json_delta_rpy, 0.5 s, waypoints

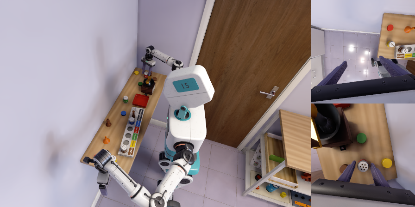R 341 -710 47, 7 10 -99, 83 -56 0, 58. L 441 370 235, 0 0 -100, 0 -100 0, 128. Base. Camera 258 752 1335, -2 -65 -76, -99 -7 9

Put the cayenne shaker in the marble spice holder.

{"right": {"position": {"x": 0.0, "y": 0.0, "z": -6.5}, "rotation": {"roll": 0.0, "pitch": -0.1, "yaw": 0.0}, "grip": 0.26}, "left": {"position": {"x": -0.1, "y": 0.1, "z": 0.0}}}
